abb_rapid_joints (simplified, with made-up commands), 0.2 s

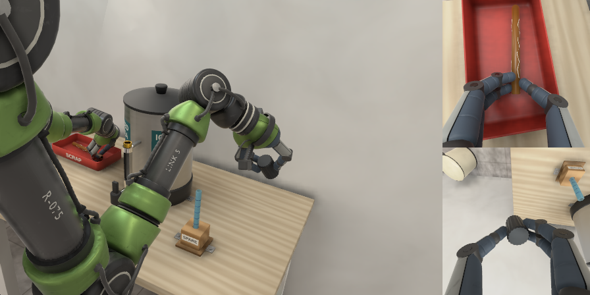R joints -22 10 120 -45 -86 -104, 600 -109 345, 56 11 -82, -48 85 -21, 24, tips 0 -22 145, 12 19 146, -12 20 145. L joints 37 25 48 -10 -24 150, 537 649 28, -9 50 -86, 98 18 0, 7, tips 0 13 146, 12 -10 143, -12 -13 144. Torso joints 703. Base. Camera 60 -545 724, 60 65 -46, 76 -64 10
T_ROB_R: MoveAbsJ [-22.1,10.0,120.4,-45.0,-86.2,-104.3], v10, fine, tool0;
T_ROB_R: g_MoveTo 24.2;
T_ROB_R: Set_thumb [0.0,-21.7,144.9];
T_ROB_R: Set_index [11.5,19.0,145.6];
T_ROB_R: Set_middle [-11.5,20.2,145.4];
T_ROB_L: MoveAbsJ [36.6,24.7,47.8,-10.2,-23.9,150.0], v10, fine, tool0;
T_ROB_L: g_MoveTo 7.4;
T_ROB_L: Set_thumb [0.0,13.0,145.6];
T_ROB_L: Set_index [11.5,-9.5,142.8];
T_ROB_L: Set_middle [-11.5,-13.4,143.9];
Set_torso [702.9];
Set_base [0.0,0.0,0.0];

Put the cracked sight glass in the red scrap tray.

T_ROB_R: g_MoveTo 9.2;
T_ROB_R: Set_thumb [0.0,1.2,135.9];
T_ROB_R: Set_index [11.5,2.3,139.0];
T_ROB_R: Set_middle [-11.5,1.1,138.2];
T_ROB_L: MoveAbsJ [36.6,24.7,47.8,-10.0,-24.0,149.8], v10, fine, tool0;
T_ROB_L: g_MoveTo 0.0;
T_ROB_L: Set_thumb [0.0,7.6,143.8];
T_ROB_L: Set_index [11.5,-6.9,142.0];
T_ROB_L: Set_middle [-11.5,-9.3,142.5];
Set_base [0.1,0.0,0.0];
